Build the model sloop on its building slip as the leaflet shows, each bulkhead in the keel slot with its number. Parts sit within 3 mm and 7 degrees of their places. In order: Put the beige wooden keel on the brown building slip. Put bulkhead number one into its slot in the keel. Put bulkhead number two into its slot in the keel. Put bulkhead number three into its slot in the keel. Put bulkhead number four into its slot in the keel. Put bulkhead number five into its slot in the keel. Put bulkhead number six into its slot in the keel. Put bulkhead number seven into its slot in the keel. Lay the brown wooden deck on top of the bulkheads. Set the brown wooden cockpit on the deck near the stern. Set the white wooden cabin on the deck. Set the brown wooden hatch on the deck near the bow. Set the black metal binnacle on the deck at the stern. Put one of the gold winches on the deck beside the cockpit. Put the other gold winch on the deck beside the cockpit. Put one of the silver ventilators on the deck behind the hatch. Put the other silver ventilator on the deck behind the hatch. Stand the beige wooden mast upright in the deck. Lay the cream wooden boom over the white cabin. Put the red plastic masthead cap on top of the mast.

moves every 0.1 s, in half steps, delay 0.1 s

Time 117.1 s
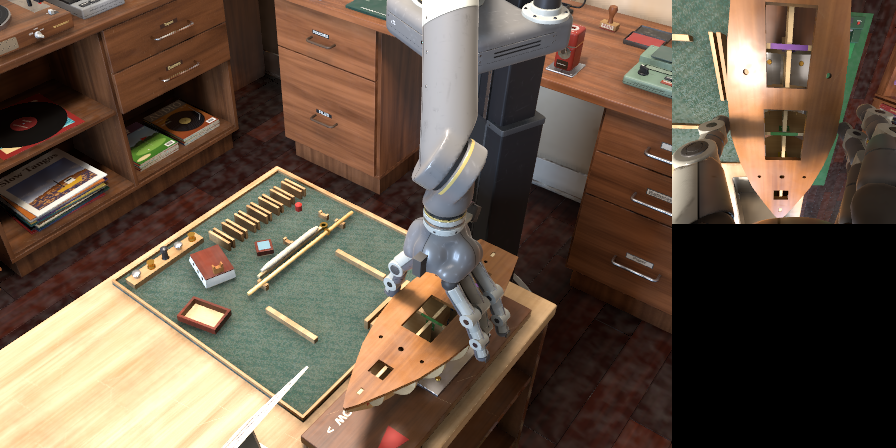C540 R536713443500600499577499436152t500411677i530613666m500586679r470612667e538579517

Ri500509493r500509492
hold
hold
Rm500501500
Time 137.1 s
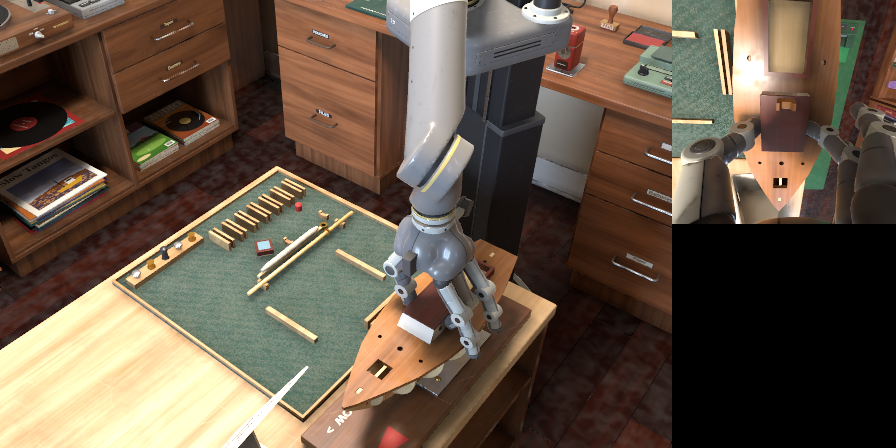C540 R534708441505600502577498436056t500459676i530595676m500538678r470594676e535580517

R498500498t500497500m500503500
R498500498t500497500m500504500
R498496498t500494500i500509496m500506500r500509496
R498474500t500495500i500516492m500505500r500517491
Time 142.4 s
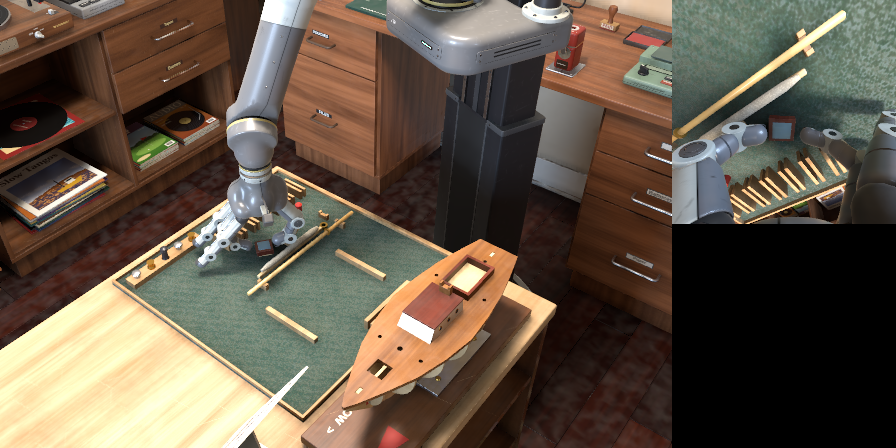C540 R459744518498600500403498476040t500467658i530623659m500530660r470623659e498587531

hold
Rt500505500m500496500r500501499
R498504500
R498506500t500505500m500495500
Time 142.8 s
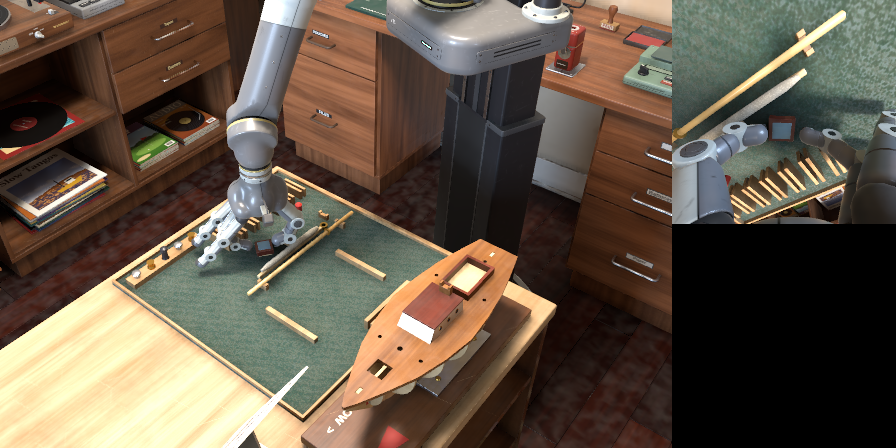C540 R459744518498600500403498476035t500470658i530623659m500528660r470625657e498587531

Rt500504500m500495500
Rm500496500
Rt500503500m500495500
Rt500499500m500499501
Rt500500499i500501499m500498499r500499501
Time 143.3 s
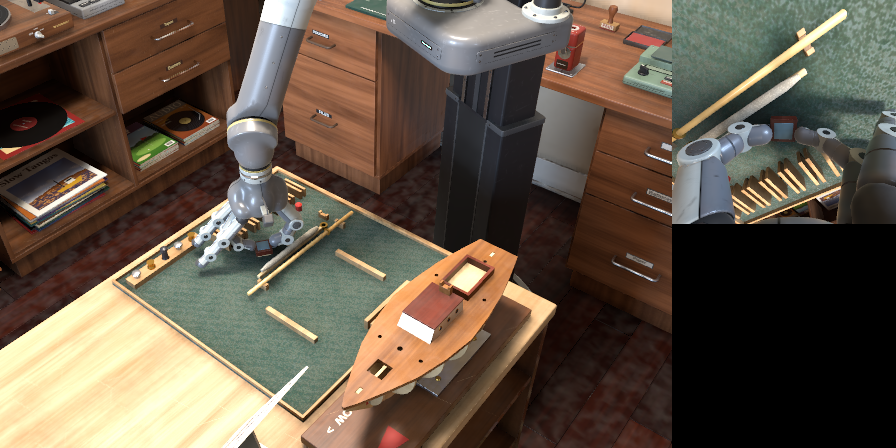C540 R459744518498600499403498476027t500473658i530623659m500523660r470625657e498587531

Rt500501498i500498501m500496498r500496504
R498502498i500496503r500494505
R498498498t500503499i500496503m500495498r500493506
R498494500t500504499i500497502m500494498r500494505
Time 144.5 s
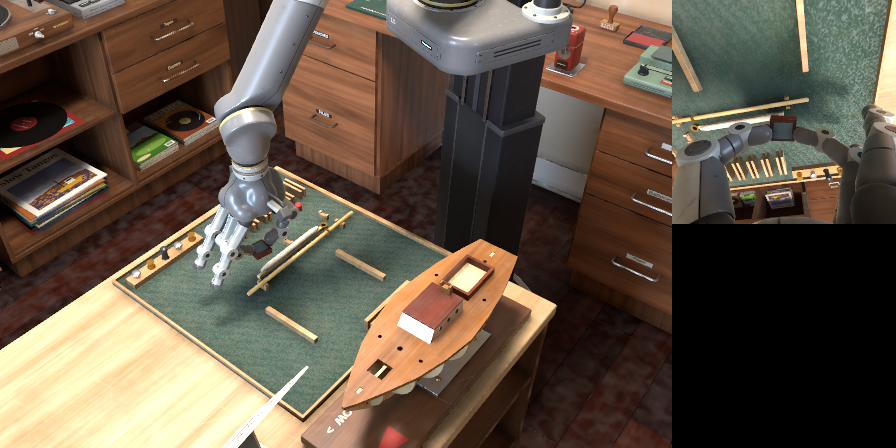C540 R461721490498600502428500431026t500473658i530603672m500522660r470606671e512579526

R517436398504444500500i500495502r500498501
R523440399504444500500i500498501r500496502
R529444397504444500500i500498501r500496502
R537450397504444502500i500497501r500496502e541504481
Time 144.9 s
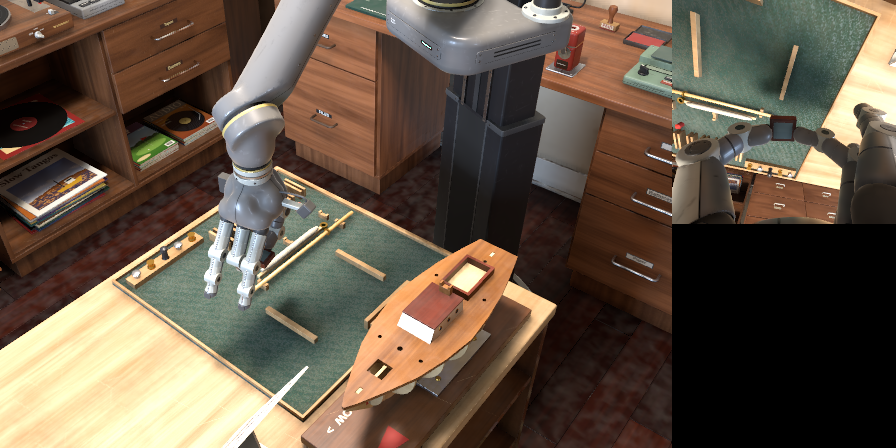C540 R467707468496600504464503407026t500473658i530599675m500522660r470603673e517579524

R545456395504442502500i500498501r500496502
R557466400504444504500i500498501r500496502
R565474402502444504500i500498501r500496502
R575486408502442504500
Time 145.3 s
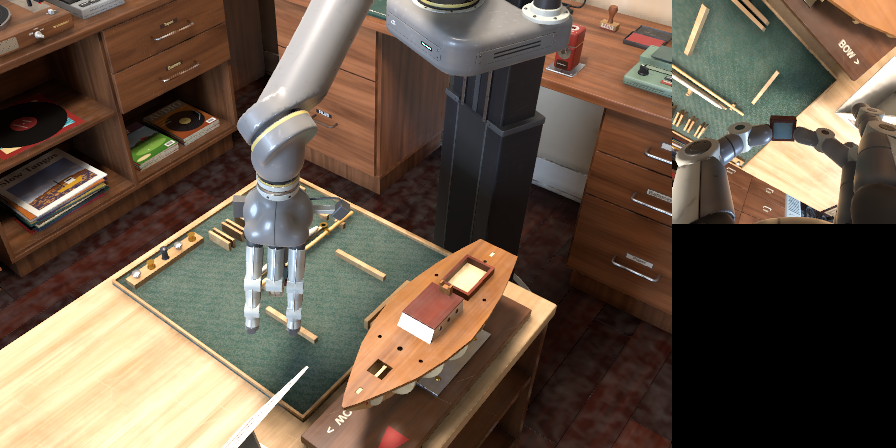C540 R479698446492600505507505400026t500473658i530596676m500522660r470599675e524584518

R581496412502444504500
R588508419502444504500r500498501
R590514421502444504500
R592522423500444504500
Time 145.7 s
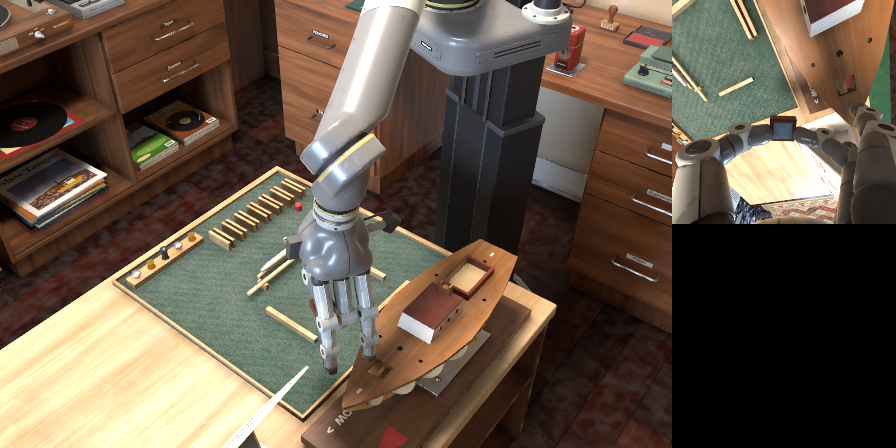C540 R498698428487599502549508413026t500473658i530595676m500522660r470597676e532593512

R586530427500444504500
R562540446498456504500
R535544467498472502500
R512530484498486500500
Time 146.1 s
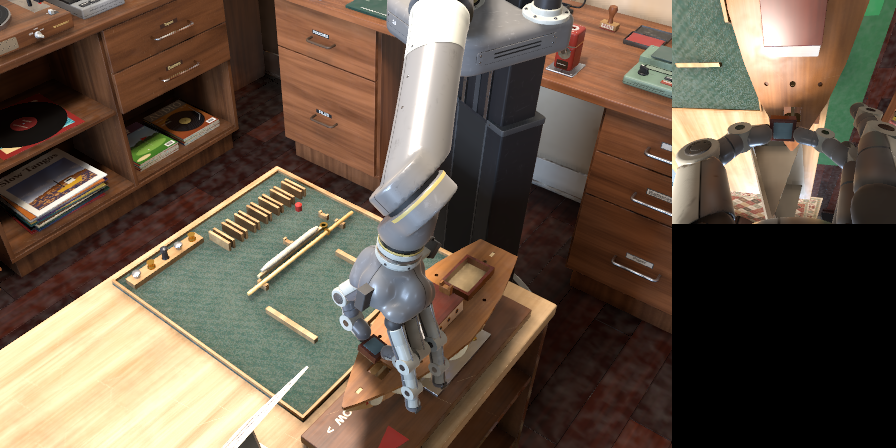C540 R513706416485599498574510434026t500473658i530595676m500522660r470596676e538604507

R502516494
hold
R496506498
hold
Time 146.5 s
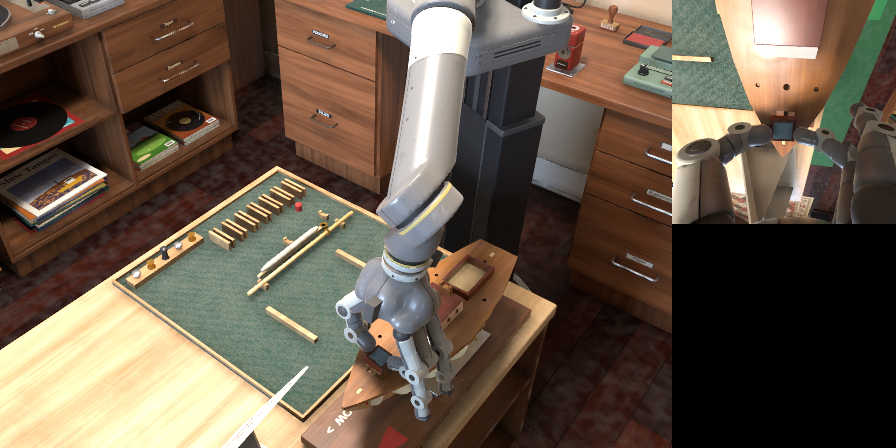C540 R513708415485599497576510435026t500473658i530595676m500522660r470596676e538605507

hold
hold
R496508498
R496514498
R496516498
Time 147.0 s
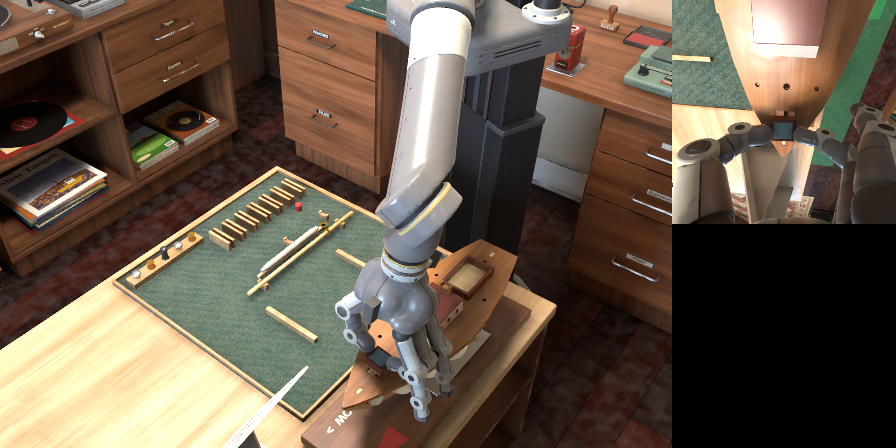C540 R513709415485599497576509435026t500473658i530595676m500522660r470596676e538605507

R498512498500498502500
R504508498
R508504498500500498500
R502504498502500490500
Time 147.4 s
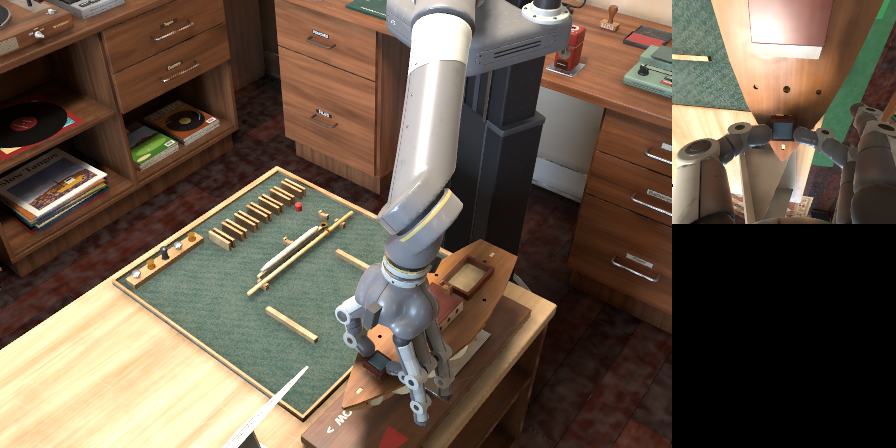C540 R514710415484599497576510436026t500473658i530595676m500522660r470596676e539606506

R494506498503500482500
R490506498503500476500
R492506498503498478500
R492508498500498486500
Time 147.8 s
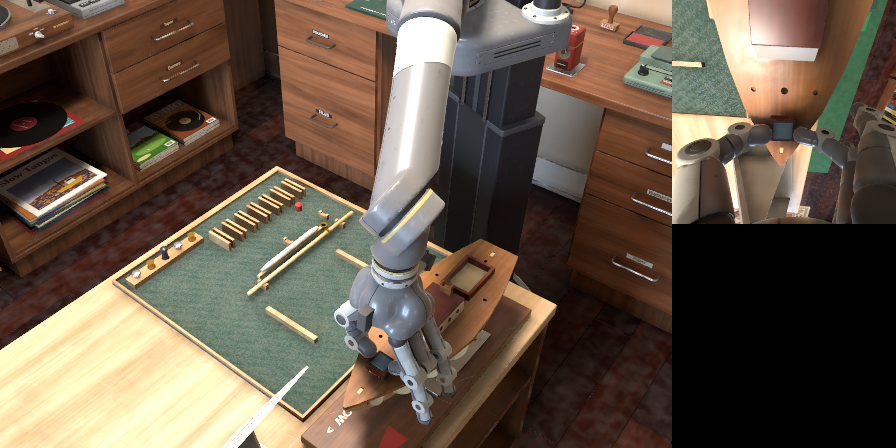C540 R514711415498600498577501436026t500473658i530595676m500522660r470596676e531611507

R494510496
hold
hold
hold
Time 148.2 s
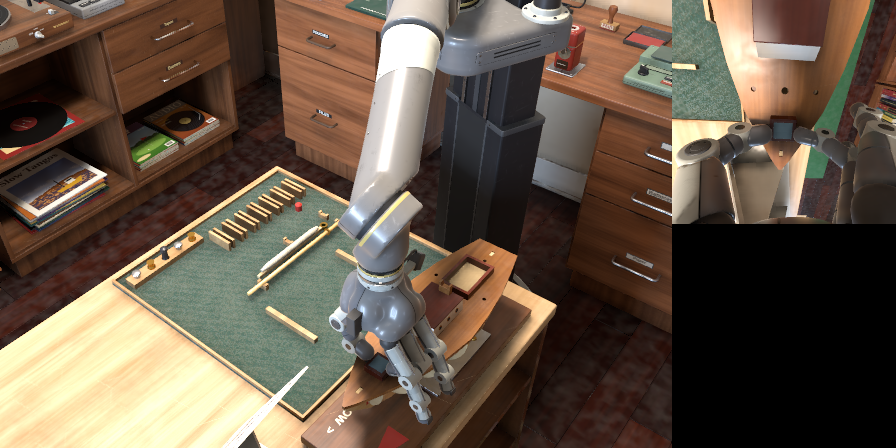C540 R513712415502600498577498437026t500473658i530595676m500522660r470596676e530612507

hold
R496504496
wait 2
Rt500504498m500494498
R496502496t500501499m500498499
Rt500499500m500501500
Rt500497500m500503500
R496500496t500496500m500504500
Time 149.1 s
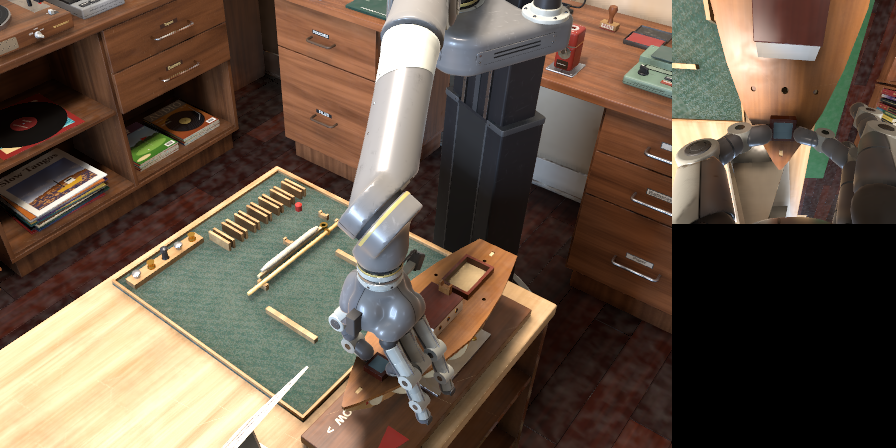C540 R513712415502600498577498437027t500473658i530595676m500522660r470596676e530612507

R498494496t500492500i500512493m500510500r500512494
R498474496t500494500i500517491m500508500r500517490
R492458502i500520488r500515491
R465468523i500515489r500511492
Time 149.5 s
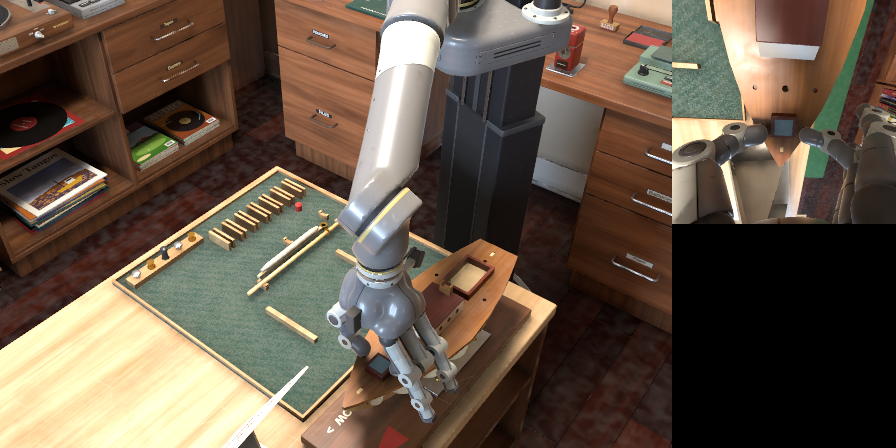C540 R513707415502600498577497437042t500466658i530609669m500531660r470609669e530608508

R435490548i500510492r500510492
R412502567i500508493r500505496
R402504575502502500500r500506495e461426539
R402506579i500503497e463436537
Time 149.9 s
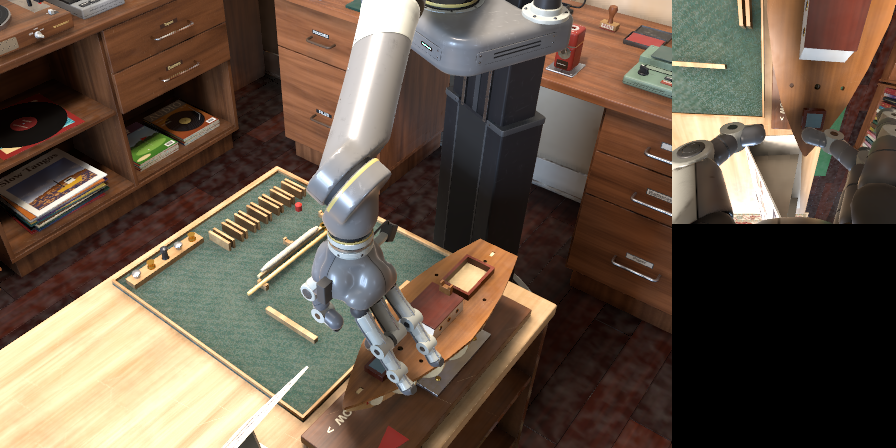C540 R498705427502600498577498437044t500465658i530622659m500532660r470618663e521594514

R402508579r500505496
R400512581i500501499r500505496
R400516581r500505496
R404520581
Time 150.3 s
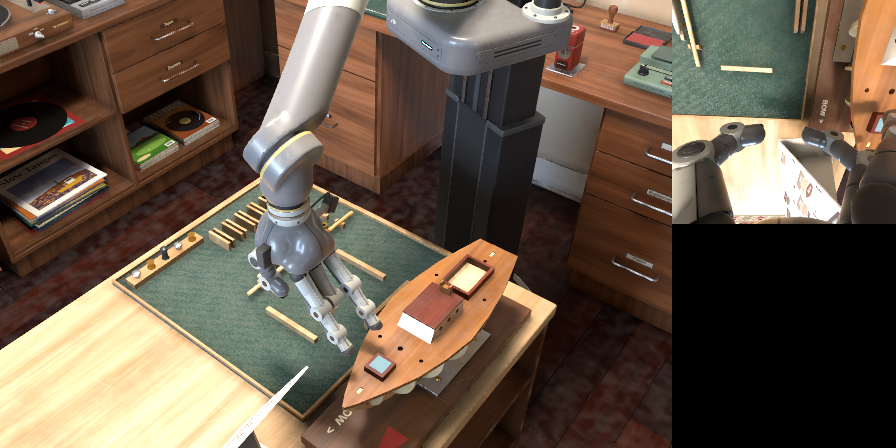C540 R477706446501600498577498436044t500465658i530624657m500532660r470623659e509587523

R406524581
R404526583502500502500
R406530583
R408534583
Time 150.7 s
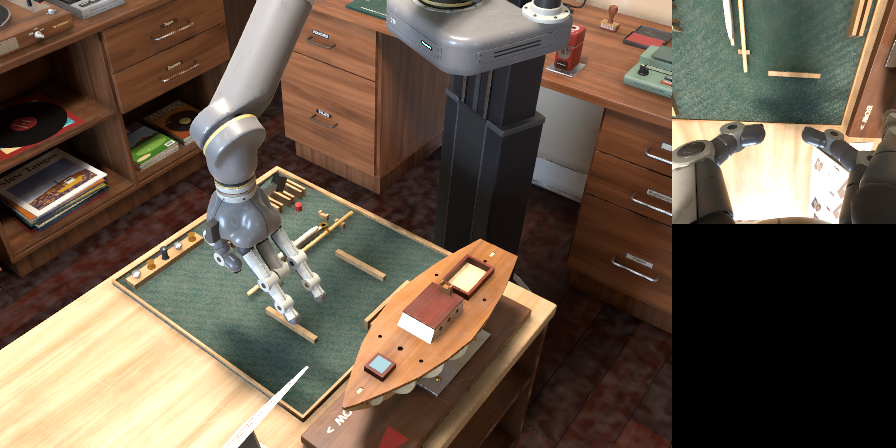C540 R457711464501600499577499436044t500465658i530624657m500532660r470624657e498586531

R410538583e459498537
R410540583
R412544583
R414548583
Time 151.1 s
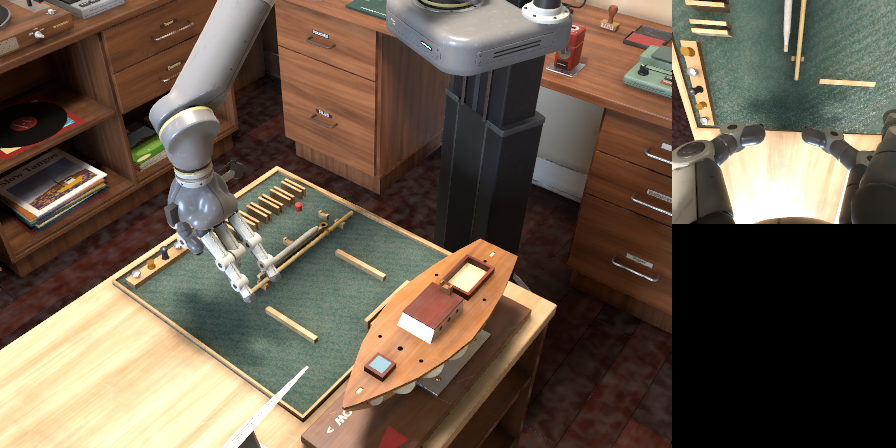C540 R438719483501600499577499436044t500465658i530624657m500532660r470625657e486590540

R414552583
R416554584502502502500
R420552580
R434542564
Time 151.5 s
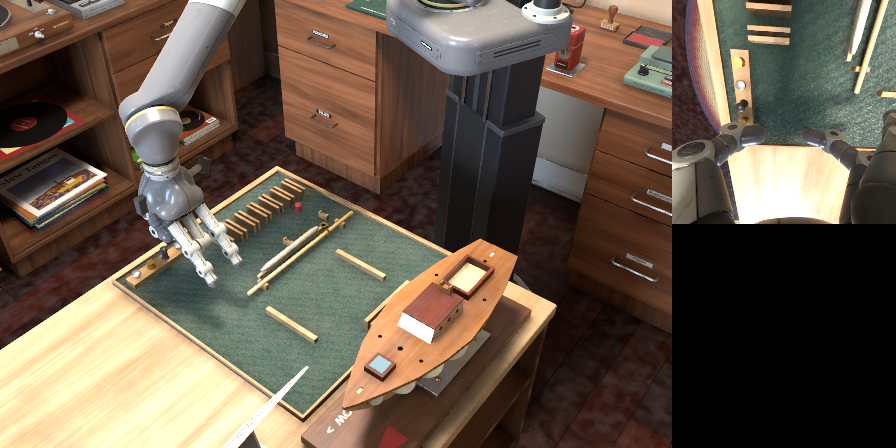C540 R420729502501600500577500436044t500465658i530624657m500532660r470625657e475599549

R451532547
R473520523
R492514506
hold
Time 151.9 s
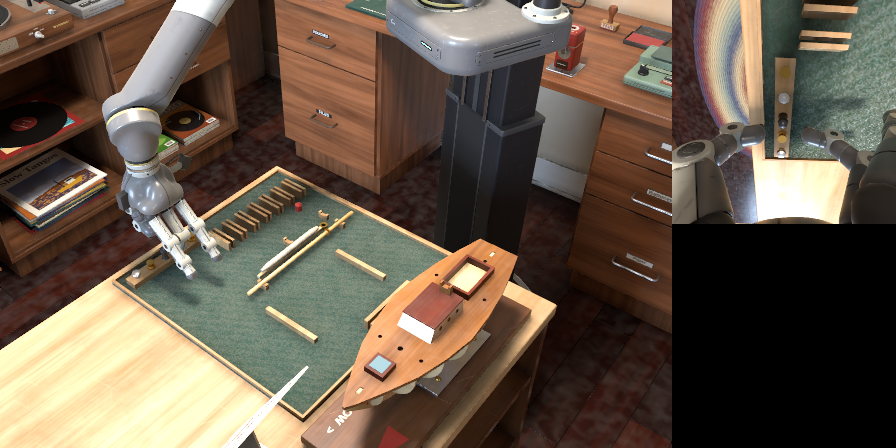C540 R411735511500600500577500436044t500465658i530624657m500532660r470625657e471603552

hold
R496504498
hold
hold
hold
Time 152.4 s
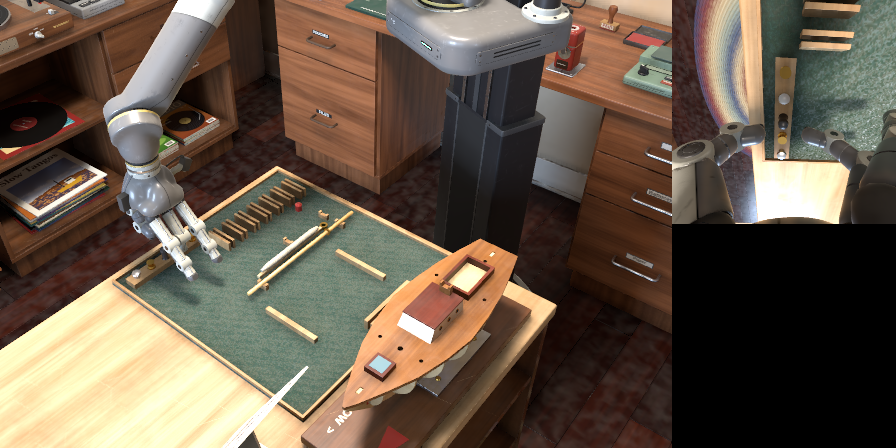C540 R411735511500600500576500435044t500465658i530624657m500532660r470625657e472604552

R496506498t500506500m500491500
R496510498t500510500m500488500
R498512498m500493500
R498512498t500503499i500499501m500498498r500498501
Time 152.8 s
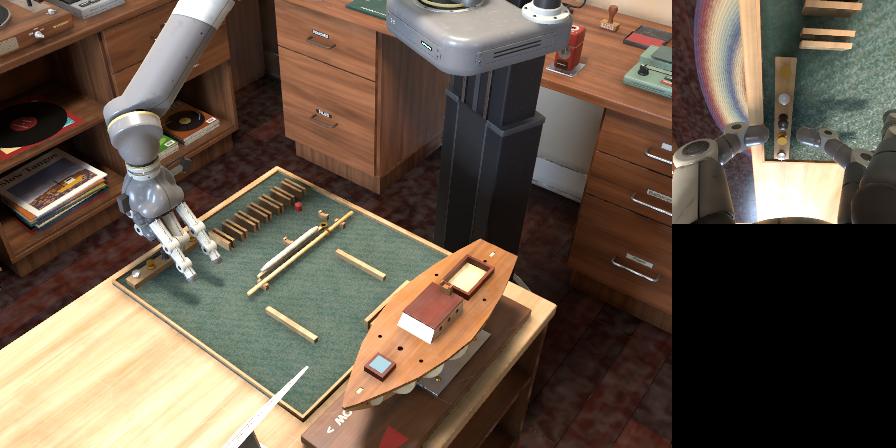C540 R411736511500600500576500435028t500472658i530624657m500523660r470625657e471604552

R498512500500498500500i500501500m500497500r500500499
R498510500t500502500r500501499
Rt500503500
R496504498t500505500
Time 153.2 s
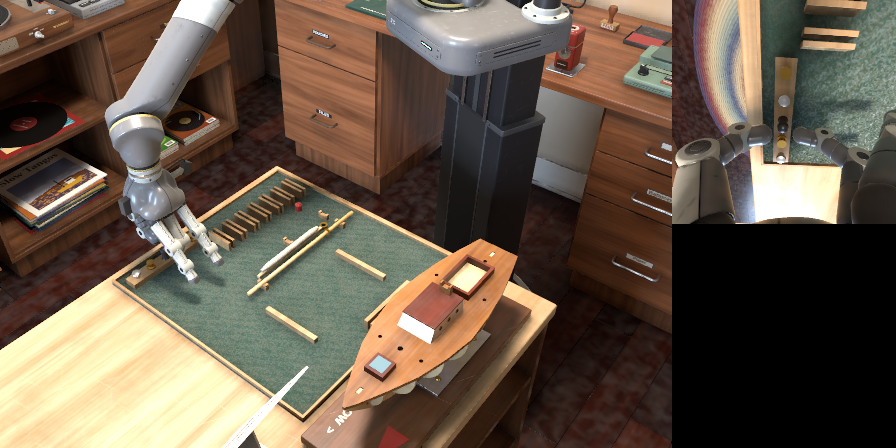C540 R412738511500600500577500436023t500474658i530625657m500521660r470625656e471605552

R496508498t500501499i500499501m500497499r500499501
R496512498t500502500i500499500m500500499r500500501
R498512498t500501500i500499501m500498499r500499501
Rt500502500i500501499m500501500r500499500
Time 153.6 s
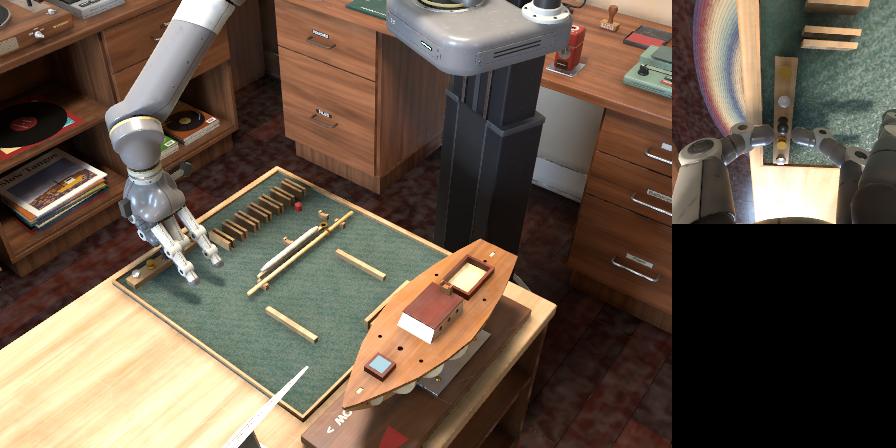C540 R411739511500600500577500436020t500476658i530624657m500519659r470625657e471606552

Rt500501500m500501501r500500499
Rr500504496
Rr500505496
hold
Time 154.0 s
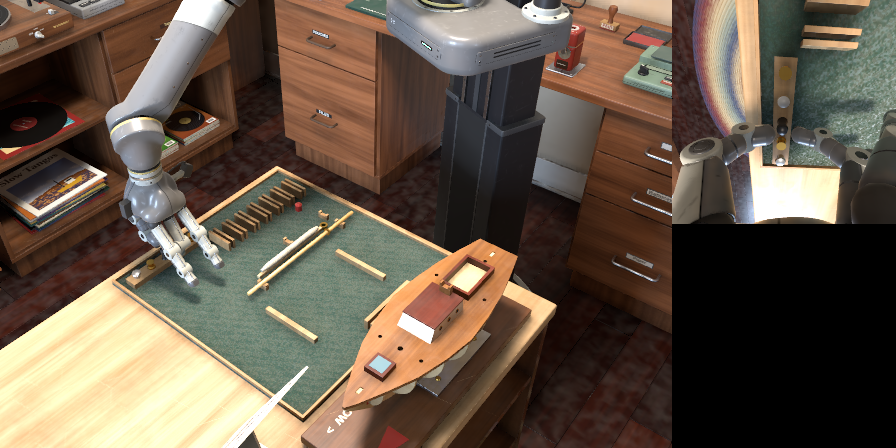C540 R412739511500600500577500436019t500477658i530625657m500520660r470621660e471606552

R496502500
Rr500501499
R496504500
hold
hold
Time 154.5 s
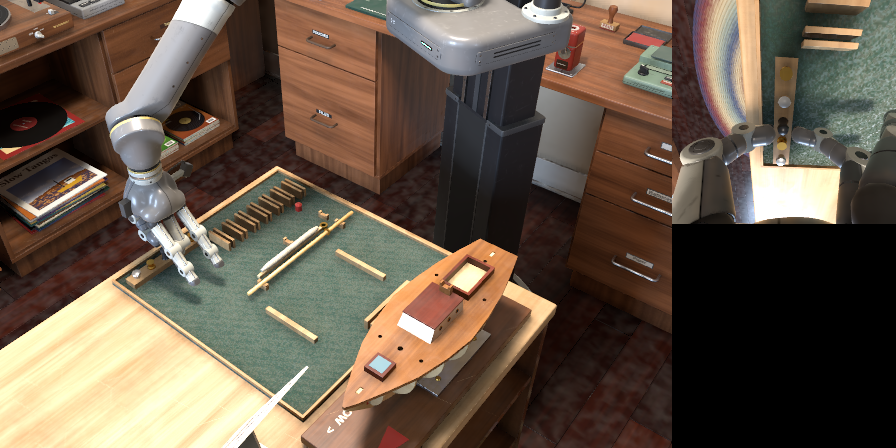C540 R411739511500600500577500436020t500477658i530625657m500520660r470625657e471606552

hold
Rt500505500m500495500
R498506498
Rt500505500m500495500
Rt500504500m500495500
R496504500t500503500m500495500
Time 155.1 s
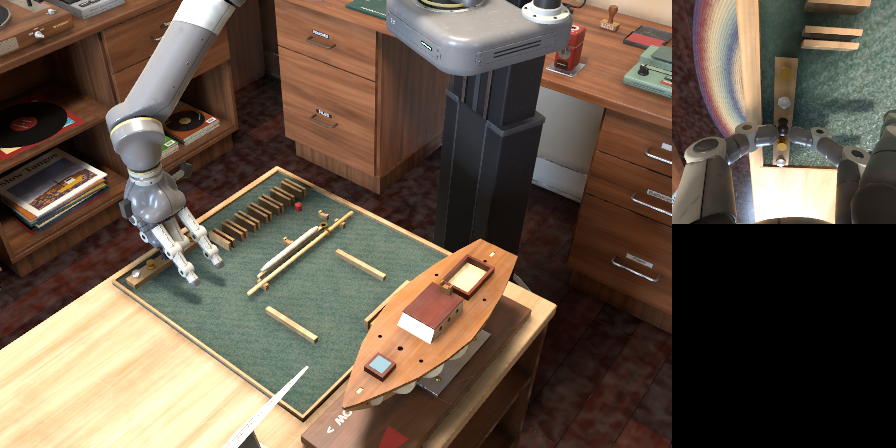C540 R412739511500600500577500436010t500482658i530625657m500515660r470625657e471606552

Rt500501500m500495500
Rt500500499i500498501m500497498r500499501
Rt500502498i500493506m500496497r500495504
Ri500493506r500493506
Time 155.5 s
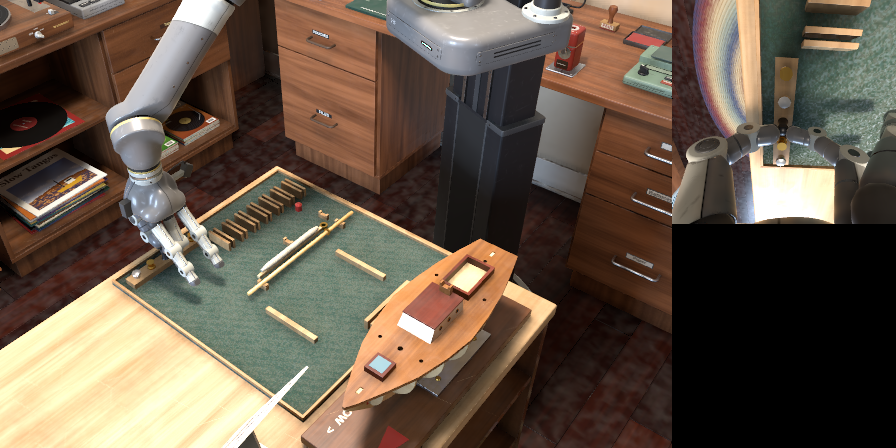C540 R412739511500600500577500436008t500482659i530623658m500513661r470624657e471606552

Rt500504498i500493506m500495498r500493506
R496502498i500492506r500492506
R496498498i500492506
R496494498i500493505
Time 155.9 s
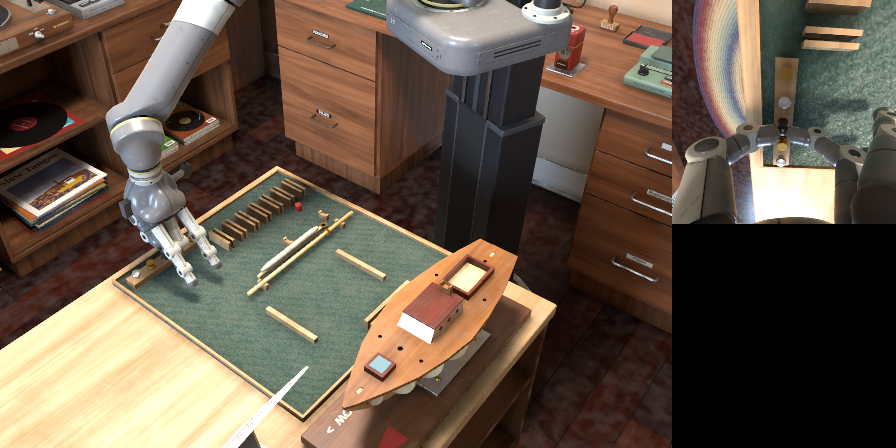C540 R411739511500600500577500436008t500482658i530614666m500513661r470614665e471606552

R504488498i500495503r500495503
R530472491r500495503
R563458480i500497501r500495503e540412487
R593454473e555402480
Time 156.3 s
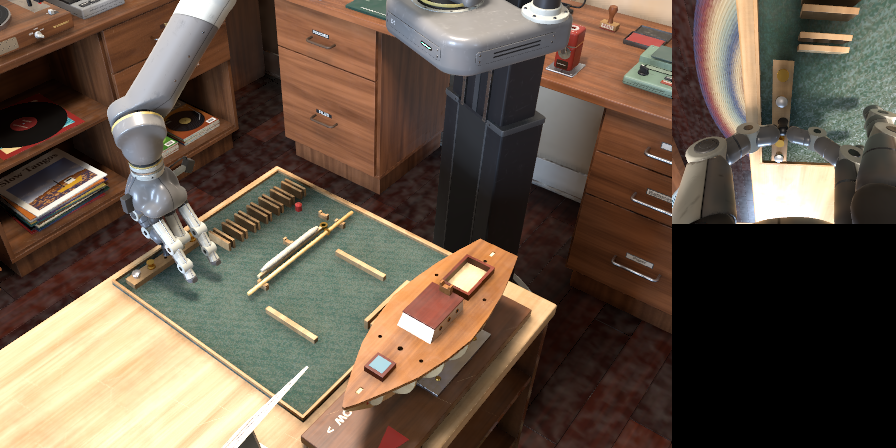C540 R416734510500600500577500436008t500482658i530607670m500513661r470609669e475596551

R613460469i500498501r500497502e565402478
R619464467e569410478
R619466469e571418480
R619468469e573428482
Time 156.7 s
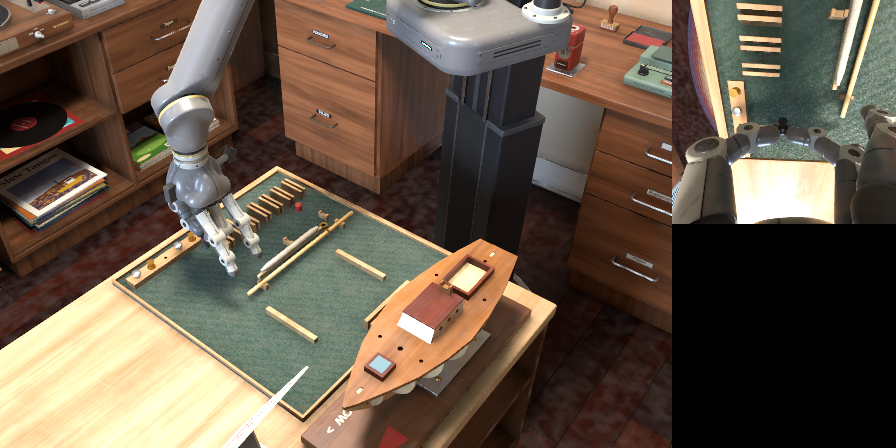C540 R441724503499600500577501436008t500482658i530605671m500513661r470605671e488579545

R621470468e575434482
R621470468e578438484
R619470467e580444486
R621470468e582448488
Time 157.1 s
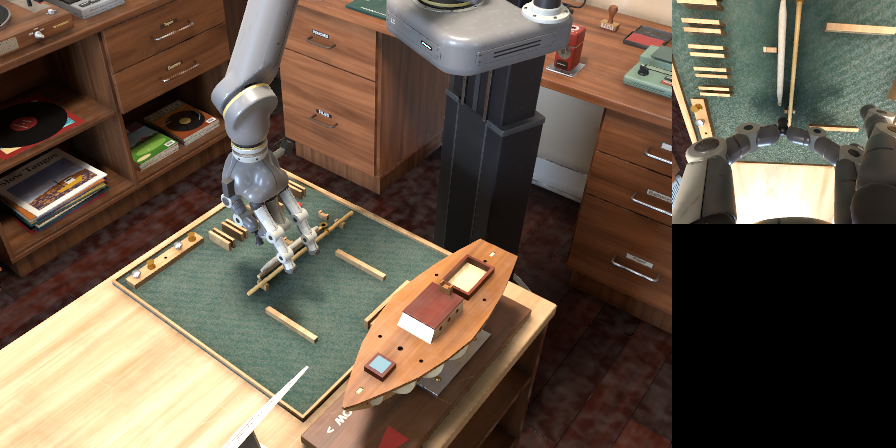C540 R468717496499600500577500436008t500482658i530605671m500513661r470605671e504567541

R621470468e582452490
R621472468e582456494
R619472469e582460496
R619470467e584462500
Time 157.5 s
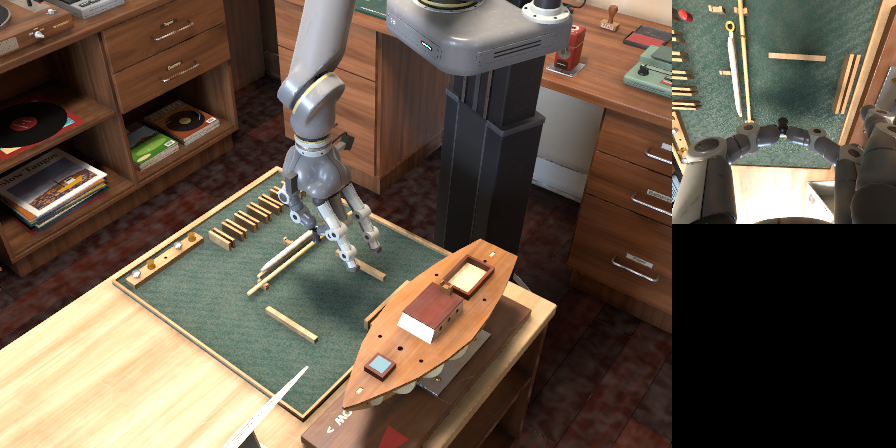C540 R495710489499600500577500436008t500482658i530605671m500513661r470605671e521559538

R619470467e582466502
R621472468e582470504
R621472468500500498500
R623476468
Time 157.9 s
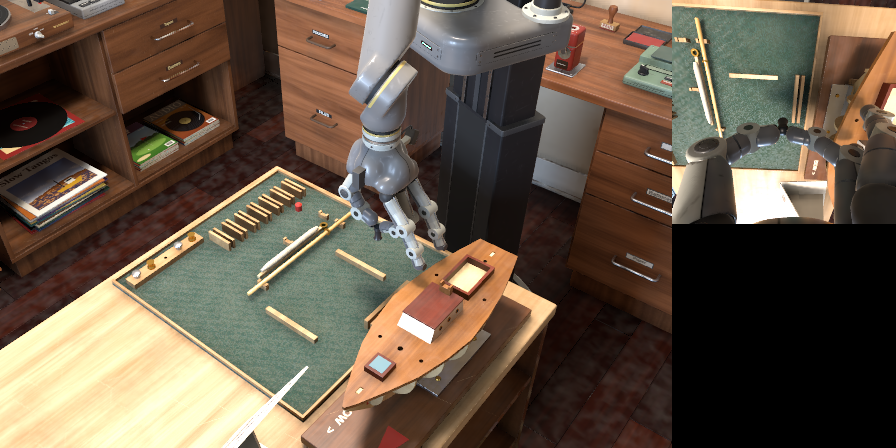C540 R522702482499600500577500436007t500482658i530605671m500513661r470605671e537554538

R623480468
R623490468
R617502469
R587522477
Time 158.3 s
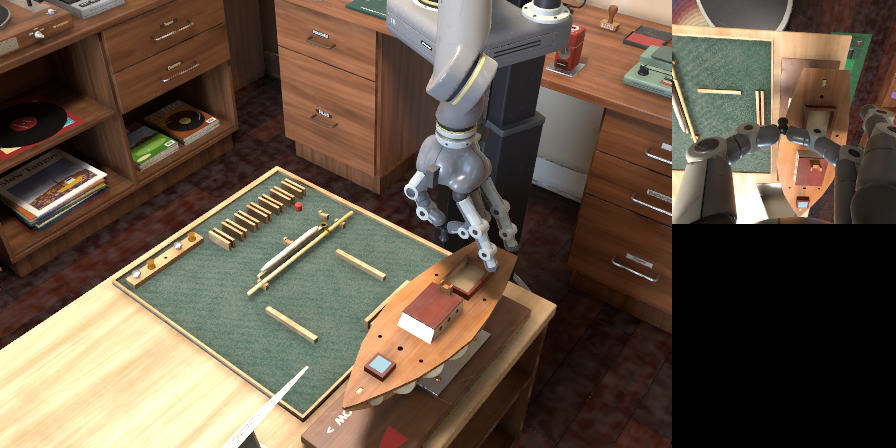C540 R550699475500600500577500436007t500482658i530605671m500513661r470605671e551554536

R552534486
R520530493
R502516496
hold
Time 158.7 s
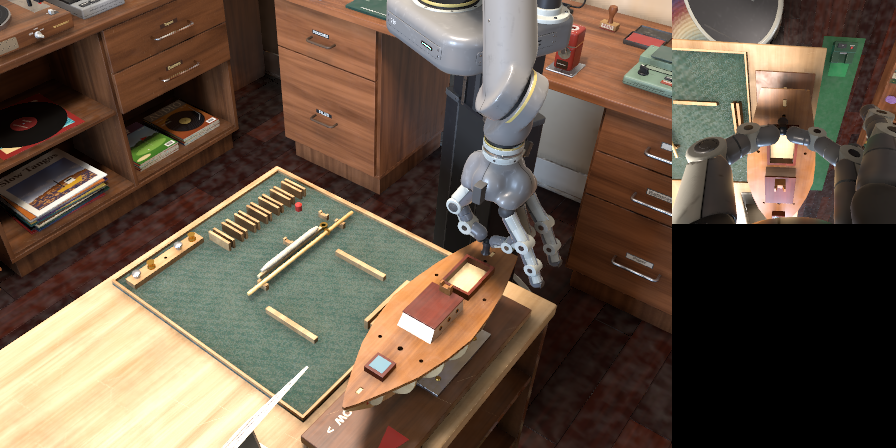C540 R560704472500600500577500436007t500482658i530605671m500513661r470605671e555558532

R496504502
R498504500
hold
hold
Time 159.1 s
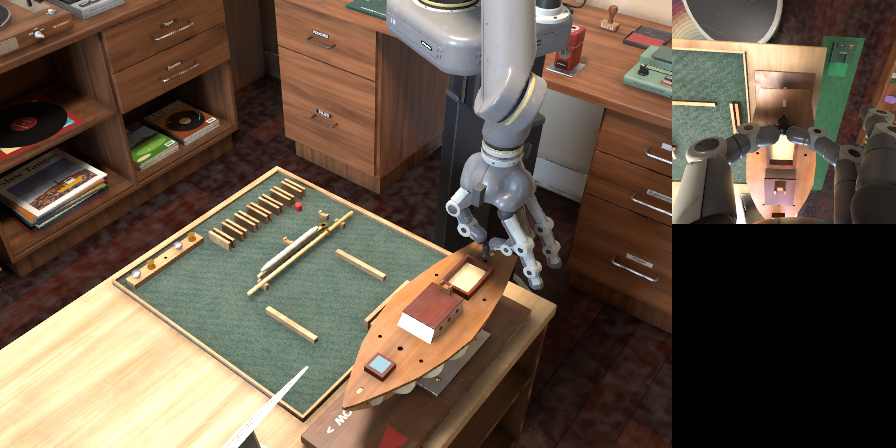C540 R560704472500600500577500436007t500482658i530605671m500513661r470605671e554558532

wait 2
R498508500
R498512500498500498500
R498512498
R496510498
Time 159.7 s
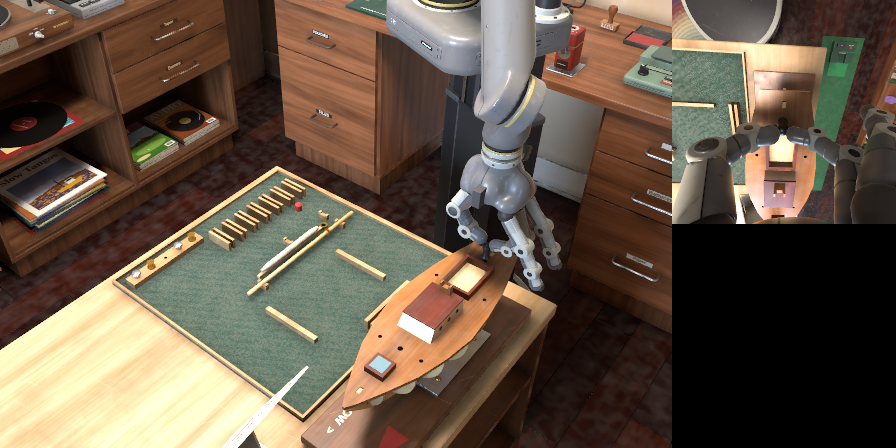C540 R560706472501600499577499436007t500482658i530605671m500513661r470605671e554559531

R498508500
R498506500
R498506500
R498506498
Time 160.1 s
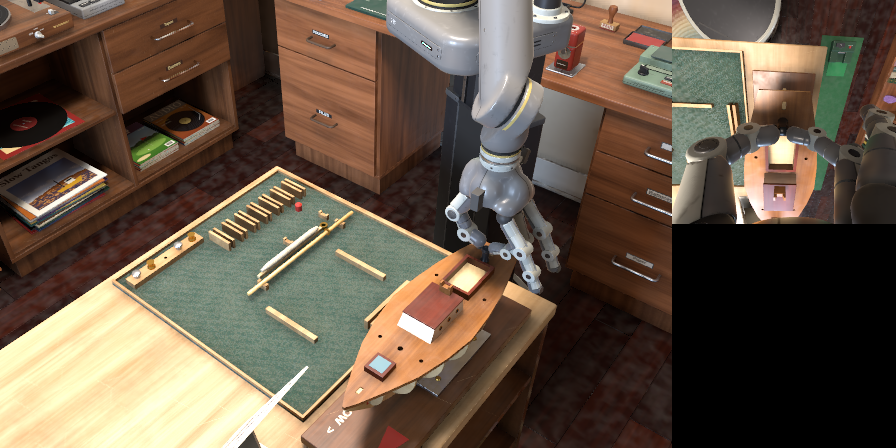C540 R560707472501600499577499436007t500482658i530605671m500513661r470605671e554559530

hold
hold
hold
hold
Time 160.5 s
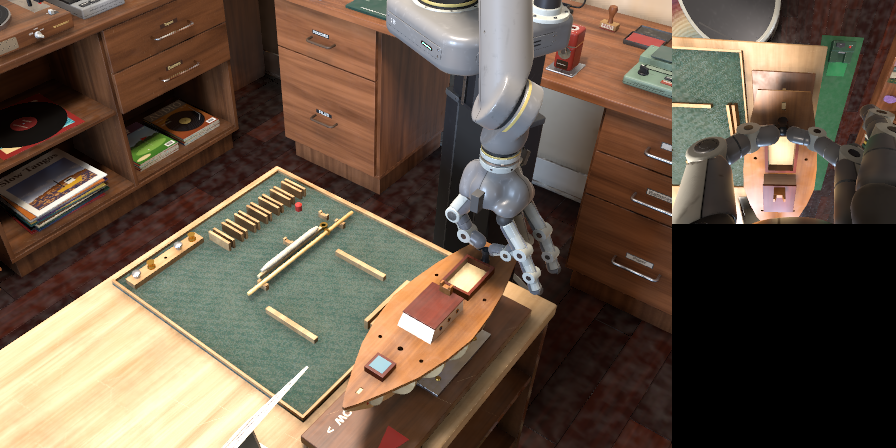C540 R560707472501600499577499436007t500482658i530605671m500513661r470605671e554559530

R498504500
Rt500501499m500497498
R498504500t500499500m500499500
Rt500498500m500502500
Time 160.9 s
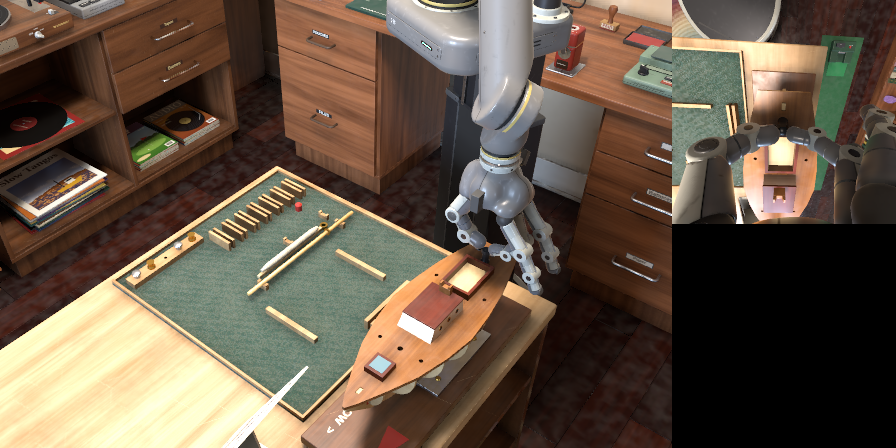C540 R560708472501600499577499436008t500482658i530605671m500513661r470605671e554560530

Rt500497500m500504500
Rt500494500i500506496m500508500r500506496
R498500500t500497500i500512492r500513491
R498488500i500515490r500515489
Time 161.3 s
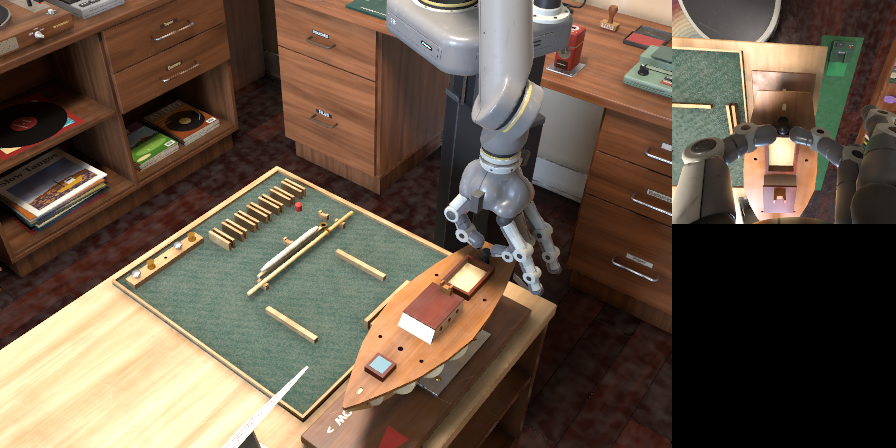C540 R560708472501600499577499436018t500478658i530610667m500519661r470611668e554560530

R498470498i500512491m500501499r500512491
R480468511i500508494r500508494
R451484539e493470534
R422500560i500502498r500502498e479470535
